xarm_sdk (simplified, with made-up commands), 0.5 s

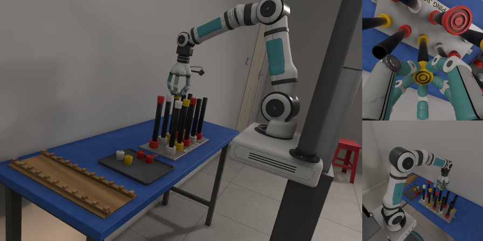R 548 -101 258, 0 0 -100, 46 89 0, 25, tips 0 -20 145, 20 -6 146, 12 17 145, -12 16 146, -19 -6 145. Base. Camera -24 1056 475, 40 -88 -26, -88 -45 17
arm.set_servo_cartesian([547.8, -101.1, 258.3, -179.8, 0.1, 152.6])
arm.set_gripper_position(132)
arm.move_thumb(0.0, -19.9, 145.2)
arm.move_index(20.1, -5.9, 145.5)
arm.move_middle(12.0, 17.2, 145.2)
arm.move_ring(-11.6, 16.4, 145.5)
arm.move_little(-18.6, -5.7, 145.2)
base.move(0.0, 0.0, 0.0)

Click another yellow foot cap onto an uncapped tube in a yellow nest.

arm.set_servo_cartesian([546.5, -100.8, 241.9, -179.8, 0.2, 152.6])
arm.set_gripper_position(54)
arm.move_thumb(0.0, 7.5, 125.7)
arm.move_index(-19.1, 6.3, 113.1)
arm.move_middle(-10.6, -14.2, 114.7)
arm.move_ring(11.6, -16.2, 114.1)
arm.move_little(18.9, 5.9, 113.7)
base.move(0.0, 0.2, 0.0)
